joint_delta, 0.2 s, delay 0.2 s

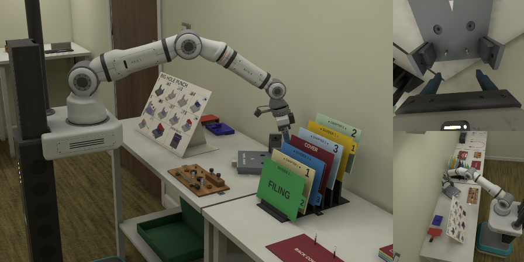R joints 23 67 57 -2 41 8, 767 -306 106, 23 -12 -97, 50 87 1, 84. Torso joints 602. Base. Camera -389 -1879 850, 41 85 -34, 90 -43 0

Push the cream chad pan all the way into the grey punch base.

R500558442495497502500 B500500500
